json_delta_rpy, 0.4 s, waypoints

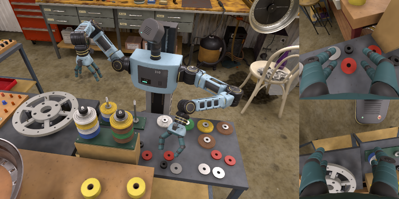R 329 -315 985, 0 0 -100, 0 100 0, 112, tips 19 -66 131, 19 66 131, -19 66 131, -19 -66 131. L 579 216 838, 75 -17 -64, -22 -98 0, 61, tips 19 39 131, 19 -38 131, -19 -39 131, -19 38 131. Base. Camera 1088 273 1610, -71 -21 -67, -29 96 1

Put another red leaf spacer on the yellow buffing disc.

{"right": {"position": {"x": -0.1, "y": 0.1, "z": -0.1}}, "left": {"position": {"x": 0.7, "y": -0.1, "z": -28.9}, "rotation": {"roll": 0.0, "pitch": 0.1, "yaw": 0.0}, "grip": 0.54, "thumb": {"thumb_x": 0.0, "thumb_y": -2.9, "thumb_z": 0.0}, "index": {"index_x": 0.0, "index_y": 2.3, "index_z": 0.0}, "middle": {"middle_x": 0.0, "middle_y": 2.8, "middle_z": 0.0}, "ring": {"ring_x": 0.0, "ring_y": -2.8, "ring_z": 0.0}}, "base": {"forward": 0.0, "left": -0.1, "turn_left": 0.0}}
